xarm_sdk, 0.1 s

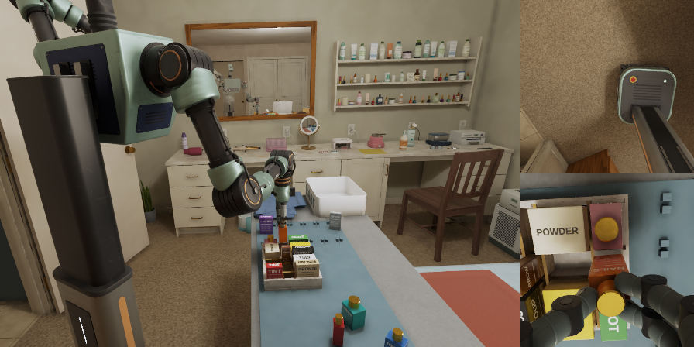R 387 -342 151, 0 0 -100, 88 48 0, 11, tips 0 -15 146, 12 14 147, -12 14 147. L 374 322 542, 0 0 -100, 0 -100 0, 126, tips 0 75 145, 12 -74 147, -12 -74 147. Base. Camera -466 -708 633, 84 45 -30, 46 -89 -3
right.set_servo_cartesian([387.3, -342.3, 151.4, -179.9, 0.1, 118.9])
right.set_gripper_position(77)
right.move_thumb(0.0, -14.6, 145.6)
right.move_index(11.5, 13.5, 146.8)
right.move_middle(-11.5, 14.4, 146.9)
left.set_servo_cartesian([374.5, 322.5, 541.7, 179.9, 0.1, 0.0])
left.set_gripper_position(850)
left.move_thumb(0.0, 75.1, 145.4)
left.move_index(11.5, -74.1, 146.5)
left.move_middle(-11.5, -74.1, 146.5)
base.move(0.0, 0.0, 0.0)

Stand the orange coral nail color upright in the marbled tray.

right.set_servo_cartesian([387.2, -343.5, 137.4, -180.0, 0.2, 118.7])
right.set_gripper_position(0)
right.move_thumb(0.0, -5.4, 142.1)
right.move_index(11.5, 7.1, 143.9)
right.move_middle(-11.5, 6.9, 144.2)
left.set_servo_cartesian([374.4, 322.2, 541.7, 179.9, 0.1, 0.0])
base.move(0.2, 0.2, 0.0)
